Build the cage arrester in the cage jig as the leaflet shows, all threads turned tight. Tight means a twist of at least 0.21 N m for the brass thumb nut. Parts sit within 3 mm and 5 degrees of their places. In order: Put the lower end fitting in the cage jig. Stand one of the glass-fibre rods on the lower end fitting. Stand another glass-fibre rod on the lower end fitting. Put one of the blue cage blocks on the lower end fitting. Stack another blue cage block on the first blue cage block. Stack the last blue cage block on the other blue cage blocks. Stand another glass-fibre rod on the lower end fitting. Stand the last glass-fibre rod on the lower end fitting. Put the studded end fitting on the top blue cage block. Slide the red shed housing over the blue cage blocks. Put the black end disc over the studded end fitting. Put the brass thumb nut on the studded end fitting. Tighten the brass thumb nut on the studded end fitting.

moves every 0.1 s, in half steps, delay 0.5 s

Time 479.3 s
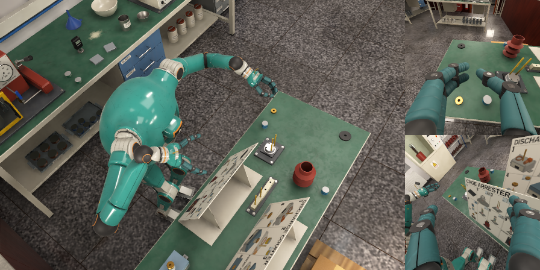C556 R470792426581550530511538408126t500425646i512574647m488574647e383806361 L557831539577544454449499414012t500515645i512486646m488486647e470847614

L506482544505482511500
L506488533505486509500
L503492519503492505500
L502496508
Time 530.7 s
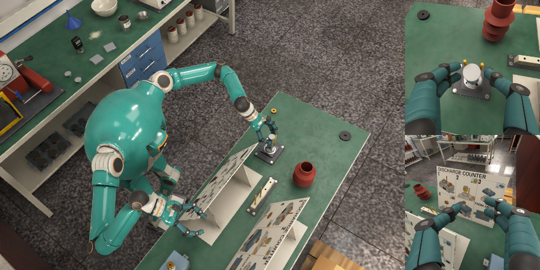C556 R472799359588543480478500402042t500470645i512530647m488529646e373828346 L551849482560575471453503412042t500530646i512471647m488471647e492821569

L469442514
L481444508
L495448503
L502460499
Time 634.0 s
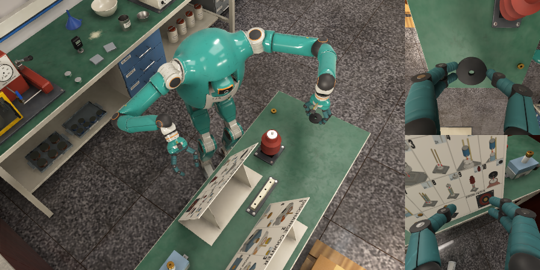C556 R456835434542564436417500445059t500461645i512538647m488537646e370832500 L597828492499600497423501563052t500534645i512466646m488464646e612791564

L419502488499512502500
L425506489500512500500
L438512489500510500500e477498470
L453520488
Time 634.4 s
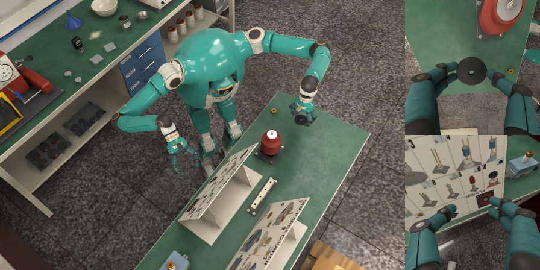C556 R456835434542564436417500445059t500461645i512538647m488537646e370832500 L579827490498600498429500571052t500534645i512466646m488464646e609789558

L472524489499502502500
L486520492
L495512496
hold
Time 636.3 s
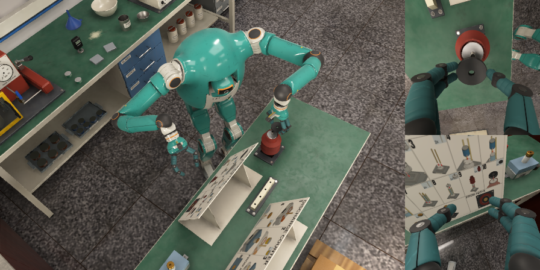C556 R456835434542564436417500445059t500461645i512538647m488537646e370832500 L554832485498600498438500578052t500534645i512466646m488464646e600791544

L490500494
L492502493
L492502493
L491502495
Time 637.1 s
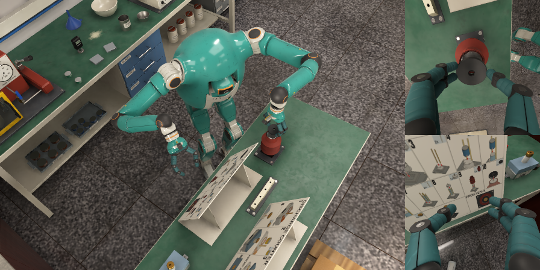C556 R456835434542564436417500445059t500461645i512538647m488537646e370832500 L550833482498600498438500578052t500534645i512466646m488464646e597792541

L502508501
L500506500
L500508500
L500510500
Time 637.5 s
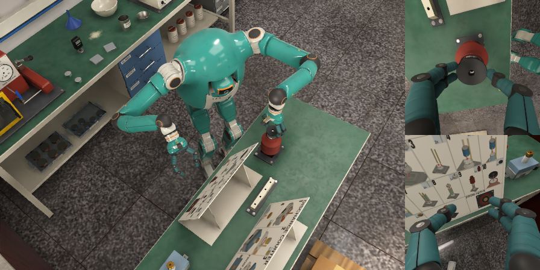C556 R456835434542564436417500445059t500461645i512538647m488537646e370832500 L548834481498600498438500578052t500534645i512466646m488464646e595792540

L499510502
L499510502
L500510500
L500510500
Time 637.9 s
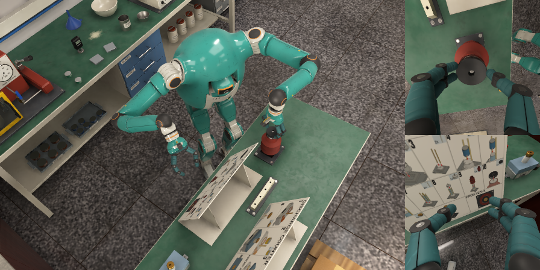C556 R456835434542564436417500445059t500461645i512538647m488537646e370832500 L548835481497600498438500578052t500534645i512466646m488464646e596793540

L500510500
L500510500
L500508500
L500500500
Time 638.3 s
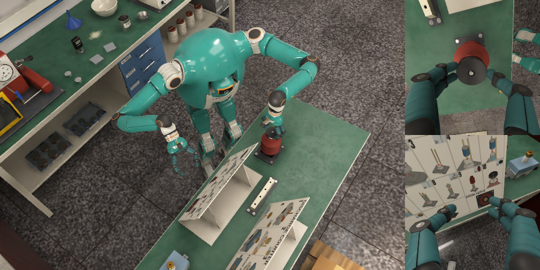C556 R456835434542564436417500445059t500461645i512538647m488537646e370832500 L548837481498600498438500578052t500534645i512466646m488464646e596794540

hold
hold
hold
hold
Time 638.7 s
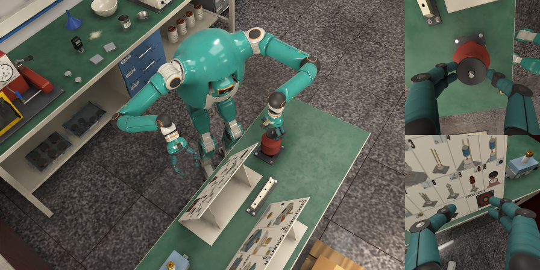C556 R456835434542564436417500445059t500461645i512538647m488537646e370832500 L548839481498600498438500578052t500534645i512466646m488464646e596795540

hold
Lt500495500i500504500
Lt500498500i500502500m500502500
Lt500501500i500499500m500499500
Lt500502500i500498500m500498500
Lt500503500i500496500m500496500
Lt500504500i500496500m500495500
Lt500507500i500494500m500495500
Lm500497500
Lt500504500
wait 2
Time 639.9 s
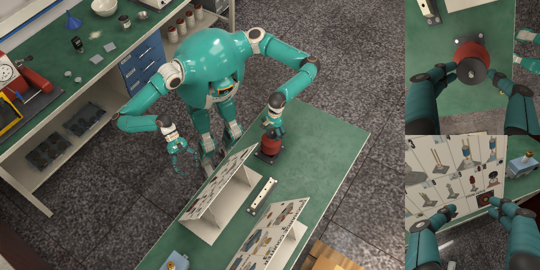C556 R456835434542564436417500445059t500461645i512538647m488537646e370832500 L548839481497600498438500578057t500537646i512464646m488462646e596795540

hold
Lt500501501i500498501m500498501
Lt500509502i500491502m500491502
Lt500518502i500480502m500480502
Lt500527500i500474500m500474500
Lt500524498i500476498m500476498
hold
Lt500508498
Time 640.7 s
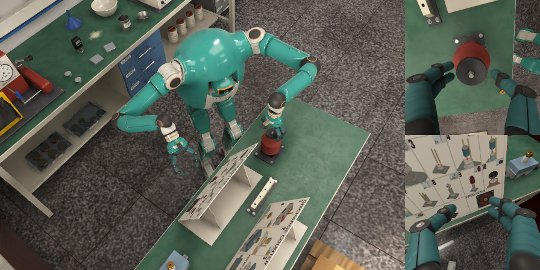C556 R456835434542564436417500445059t500461645i512538647m488537646e370832500 L548839481498600498438500578068t500543646i512458646m488458647e596795540

Lt500503499
Lt500501500
L500492500i500499500
L500474500
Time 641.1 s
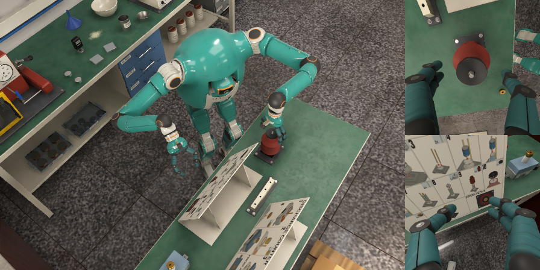C556 R456835434542564436417500445059t500461645i512538647m488537646e370832500 L548839481498600498438500578118t500568647i512433648m488433648e596795540

L500460500
L500458500
L498464499
L500472500e496476500
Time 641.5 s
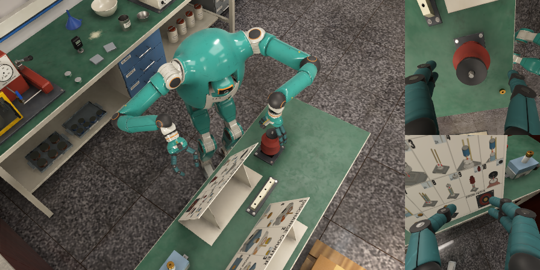C556 R456835434542564436417500445059t500461645i512538647m488537646e370832500 L548839481498600498438500578126t500576645i512427646m488427647e596795540

L500482500e499478504
hold
hold
hold
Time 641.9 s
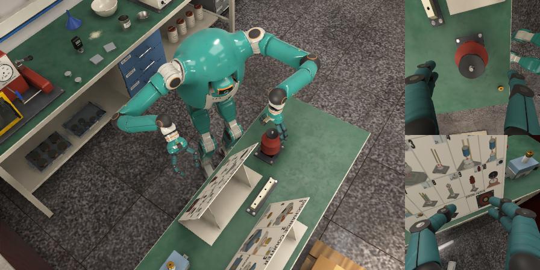C556 R456835434542564436417500445059t500461645i512538647m488537646e370832500 L548832481497600498438500578126t500575646i512426646m488427647e595792540

B500500501
B496499509
B490496525
B483492542
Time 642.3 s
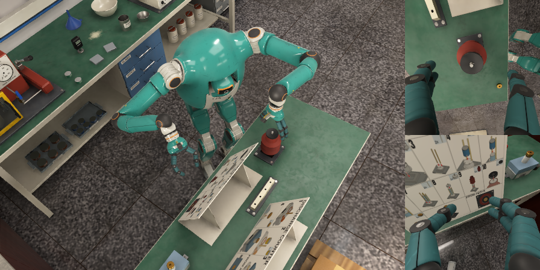C556 R456835434542564436417500445059t500461645i512538647m488537646e370832500 L548828481498600498438500578126t500575646i512426646m488427647e595788540

B478490554
B476489560
B478490556
B482492545
B489495529
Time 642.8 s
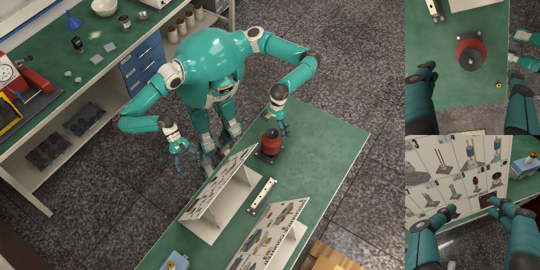C556 R460835434544564437419500442059t500461645i512538647m488537646e372832497 L551828485497600498435500576126t500575646i512426646m488427647e595788545

hold
hold
hold
hold
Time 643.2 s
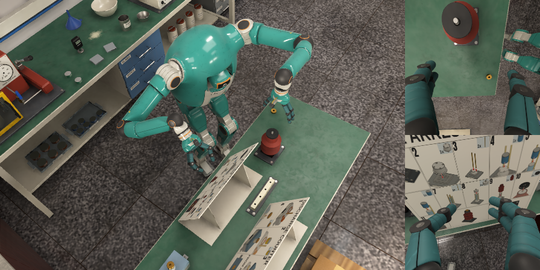C556 R476834440554564446429500429059t500461645i512538647m488537646e379832487 L557828505498600497423500564126t500575646i512426646m488427647e591788571

hold
hold
hold
L501516516500492500500t500498500i500502500m500502500
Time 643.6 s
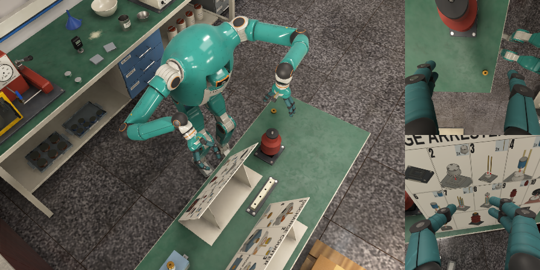C556 R481835442557564448433500426059t500461645i512538647m488537646e382832484 L559828511498600497420500560126t500575646i512426646m488427647e590788579

L500532534500484500500t500490500i500510500m500510500
L501546550500478500500t500488500i500512500m500512500
L502554560500474500500t500490500i500511500m500511500
L504562567500470500500t500492500i500511500m500511500
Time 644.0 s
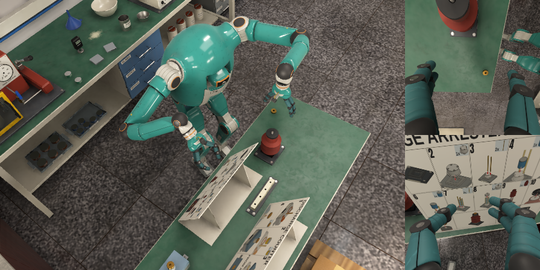C556 R481835442557564448433500426059t500461645i512538647m488537646e382832484 L559828510498600498420500560126t500575646i512426646m488427647e590788579

L503564568500468500500t500493500i500511500m500511500
L502566570500468500500t500494499i500511500m500511500
L503564566500470500500t500494499i500511500m500511500
L501560557500474500500t500493499i500512500m500511500
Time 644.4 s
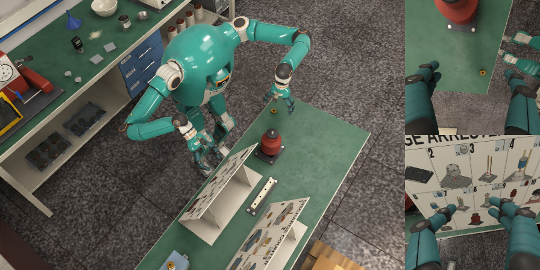C556 R481835442557564449433500426059t500461645i512538647m488537646e382832484 L559833515498600497416500554120t500570646i512432647m488432647e593791584

L501556547500478500500t500492500i500512500m500512500
L501548537500484500500t500492500i500512500m500511500
L500542527500488500500t500491500i500505500m500505500e504512525
L501534516t500491500i500505500m500505500e502508514
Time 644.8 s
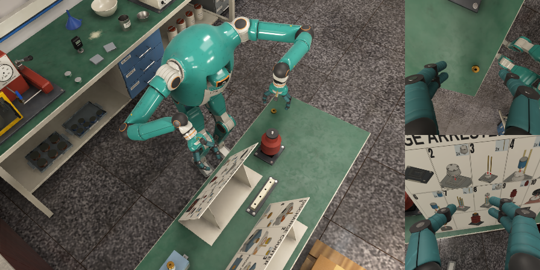C556 R482835442557564449433500426059t500461645i512538647m488537646e382832484 L560848531499600497405500531093t500558646i512447647m488448647e599797597

L501526506502498501500t500491500
L500516500t500500501m500502500
Lt500498500i500504500m500504500
Lt500497500i500501500m500501500
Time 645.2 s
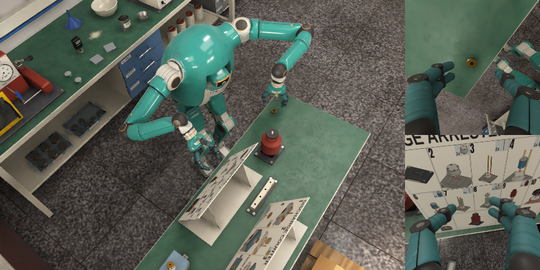C556 R481835442557564449433500426059t500461645i512538647m488537646e382832484 L561861542499600497401500514072t500550646i512460647m488460647e601803607

Lt500497499i500502499m500502499
Lt500493499i500503499m500503499
Lt500499500i500499500m500499500
Lt500498500
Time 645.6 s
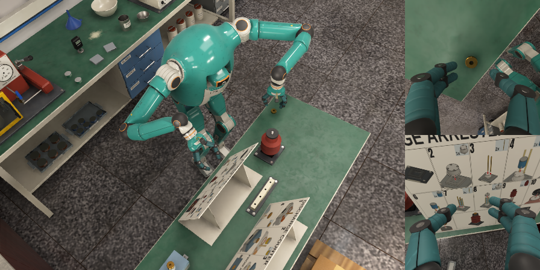C556 R481835442557564449433500426059t500461645i512538647m488537646e382832484 L561866544499600497401499511059t500541646i512464647m488464647e602804609

hold
hold
L503518500498498499500t500496500i500504500m500504500
L504536498t500495500
L504544498t500499500i500501500m500501500
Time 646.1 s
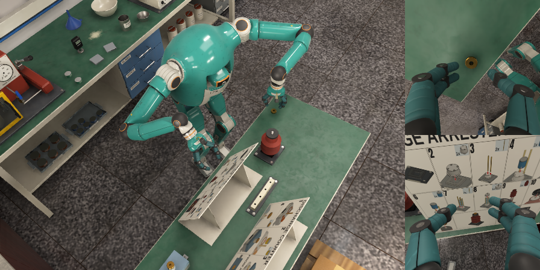C556 R482835442557564448433500426059t500461645i512538647m488537646e382832484 L561866544499600497401499511053t500537645i512467646m488466647e602805609

L501540498t500496499i500503499m500503499
L500532500t500498500i500501500m500501500
L502524501t500496500i500503500m500503500
L500512500t500494499i500505499m500505499
Lt500500501i500501500m500501500
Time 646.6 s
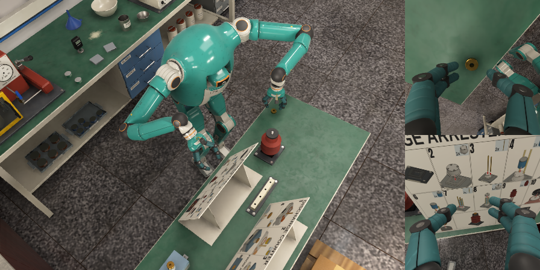C556 R481835442557564448433500426059t500461645i512538647m488537646e382832484 L561870543499600497401499510049t500534645i512468647m488468647e602807609

Lt500502500i500499500m500499500
Lt500498501i500503501m500503501
Lt500495500
Lt500495500
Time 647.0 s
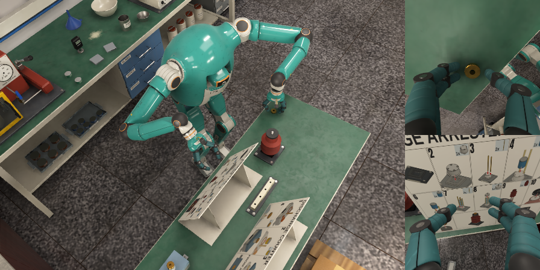C556 R481835442557564449433500426059t500461645i512538647m488537646e382832484 L562877543499600497400499510044t500531645i512470646m488470646e601811609

Lt500495500i500505500m500505500
Lt500495500i500506500m500506500
Lt500495500
Lt500495500i500505500m500506500
Lt500501500i500506500m500506500
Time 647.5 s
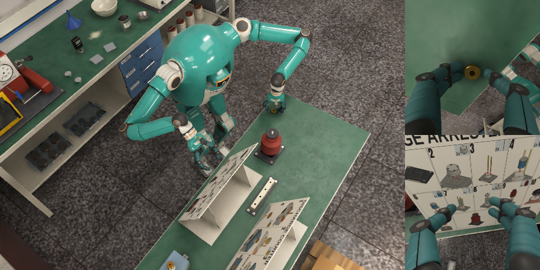C556 R482835442557564448433500426059t500461645i512538647m488537646e382832484 L562878543499600496400499510037t500528646i512473647m488473647e601811609

Lm500501500
Lt500497499i500502499m500502499
Lt500492498i500502499m500503499
Lt500488497i500503498m500505498
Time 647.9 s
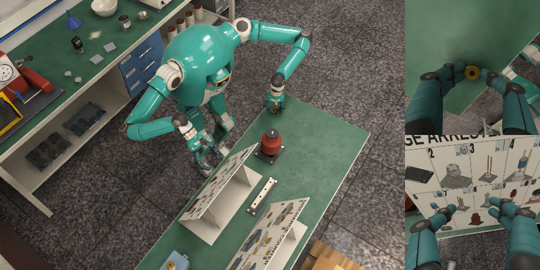C556 R481835442557564448433500426059t500461645i512538647m488537646e382832484 L562878543499600496400499510026t500522646i512479647m488479647e601811609

Lt500492498
hold
Li500505498m500506498
hold
hold
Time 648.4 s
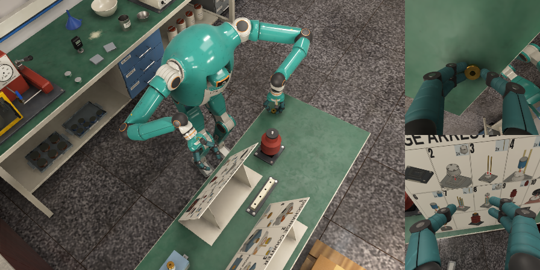C556 R482835442557564448433500426059t500461645i512538647m488537646e382832484 L562878543499600496400500510023t500522646i512482647m488481647e601811609

L500476497t500493498m500507498
L499452492
L495436472
L491432450t500492497i500505499
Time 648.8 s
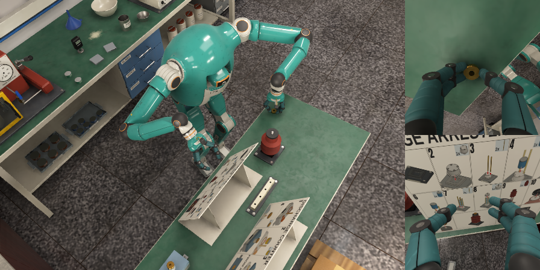C556 R482835442557564448433500426059t500461645i512538647m488537646e382832484 L562878543499600496400499510022t500520646i512482647m488481647e601811609

L488432430t500491497i500506499e486468436
L483434420500502500500m500508498e480468427
L483436417i500507498e474472423
L483436417e468472424
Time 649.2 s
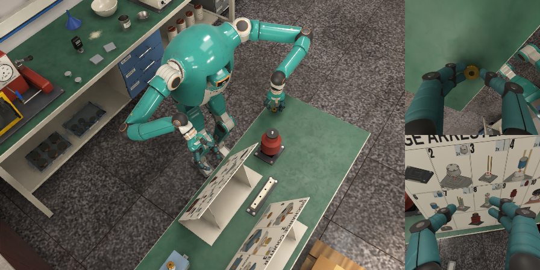C556 R482835442557564448433500426059t500461645i512538647m488537646e382832484 L561873542499600496401500510022t500520646i512482646m488481647e601809608

L484436415e464470426
L484438415e459468427
L483440417
L482438418
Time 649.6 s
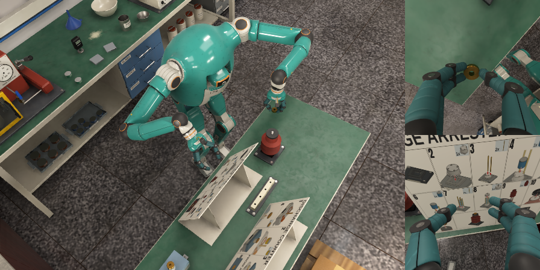C556 R482835442557564448433500426059t500461645i512538647m488537646e382832484 L559858529499600496401499511022t500520645i512482647m488481647e598802595

L485446428
L487452435
L490464441
L490478449500502500500
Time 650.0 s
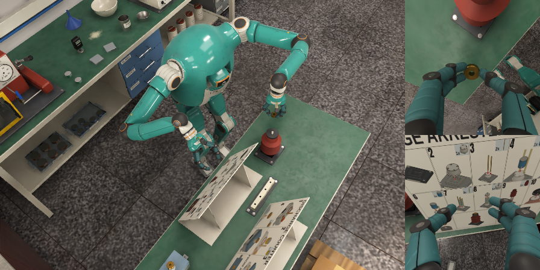C556 R482835442557564448433500426059t500461645i512538647m488537646e382832484 L555846513498600497401499511022t500520645i512482647m488481647e591796578

L492496463
L496508475
L499510487
hold
